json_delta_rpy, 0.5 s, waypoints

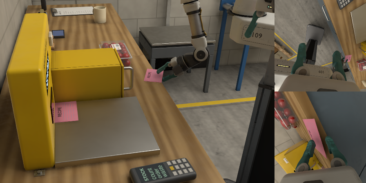R 30 -493 888, 33 -73 -59, -24 54 -81, 28. L 335 -59 1236, 0 0 -100, 0 -100 0, 72. Camera 1154 65 1486, -75 -46 -48, -53 85 3

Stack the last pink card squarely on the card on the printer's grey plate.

{"right": {"position": {"x": 2.8, "y": -5.8, "z": -0.7}, "rotation": {"roll": 0.1, "pitch": 0.0, "yaw": 0.0}, "grip": 0.00}, "left": {"position": {"x": -0.1, "y": -0.1, "z": 0.0}}}
